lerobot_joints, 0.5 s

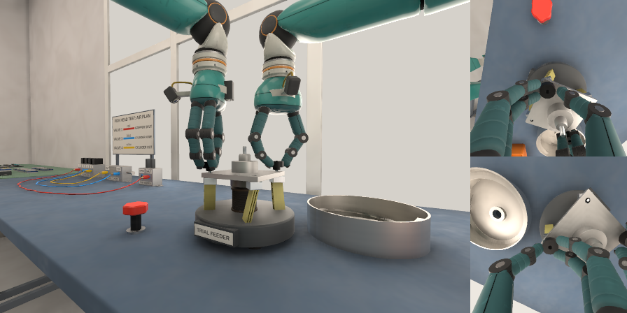R joints 128 37 -84 64 107 -93 -50, 589 -30 131, 0 0 -100, -26 97 0, 16, tips 0 -16 145, 12 20 146, -12 15 146. L joints 141 50 -107 84 -58 78 47, 550 90 132, 0 -1 -100, 99 -12 0, 25, tips 0 22 146, 12 -20 146, -12 -20 147. Torso joints 397. Base. Camera 188 9 144, 99 10 -2, 10 -99 0
{"right_j1.pos": 127.6, "right_j2.pos": 37.4, "right_j3.pos": -83.6, "right_j4.pos": 64.5, "right_j5.pos": 106.5, "right_j6.pos": -92.7, "right_j7.pos": -50.4, "right_grip.pos": 13, "right_thumb_x.pos": 0.0, "right_thumb_y.pos": -16.4, "right_thumb_z.pos": 144.6, "right_index_x.pos": 11.5, "right_index_y.pos": 19.6, "right_index_z.pos": 146.1, "right_middle_x.pos": -11.5, "right_middle_y.pos": 14.5, "right_middle_z.pos": 145.6, "left_j1.pos": 141.3, "left_j2.pos": 50.3, "left_j3.pos": -107.3, "left_j4.pos": 83.7, "left_j5.pos": -57.8, "left_j6.pos": 78.1, "left_j7.pos": 46.7, "left_grip.pos": 20, "left_thumb_x.pos": 0.0, "left_thumb_y.pos": 21.6, "left_thumb_z.pos": 145.8, "left_index_x.pos": 11.5, "left_index_y.pos": -20.2, "left_index_z.pos": 146.1, "left_middle_x.pos": -11.5, "left_middle_y.pos": -20.4, "left_middle_z.pos": 146.6, "t1.pos": 396.6, "forward.pos": 0.0, "left.pos": 0.0, "turn_left.pos": 0.0}

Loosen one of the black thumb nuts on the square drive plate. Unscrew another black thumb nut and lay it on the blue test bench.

{"right_j1.pos": 125.0, "right_j2.pos": 36.6, "right_j3.pos": -78.2, "right_j4.pos": 64.0, "right_j5.pos": 102.1, "right_j6.pos": -95.8, "right_j7.pos": -116.0, "right_grip.pos": 1, "right_thumb_x.pos": 0.0, "right_thumb_y.pos": -6.1, "right_thumb_z.pos": 141.1, "right_index_x.pos": 11.5, "right_index_y.pos": 9.5, "right_index_z.pos": 143.1, "right_middle_x.pos": -11.5, "right_middle_y.pos": 6.7, "right_middle_z.pos": 143.6, "left_j1.pos": 135.3, "left_j2.pos": 51.2, "left_j3.pos": -97.4, "left_j4.pos": 83.7, "left_j5.pos": -64.0, "left_j6.pos": 83.5, "left_j7.pos": -16.4, "left_grip.pos": 21, "left_thumb_x.pos": 0.0, "left_thumb_y.pos": 21.6, "left_thumb_z.pos": 145.7, "left_index_x.pos": 11.5, "left_index_y.pos": -20.7, "left_index_z.pos": 146.1, "left_middle_x.pos": -11.5, "left_middle_y.pos": -20.6, "left_middle_z.pos": 146.6, "t1.pos": 397.1, "forward.pos": 0.0, "left.pos": 0.0, "turn_left.pos": 0.0}
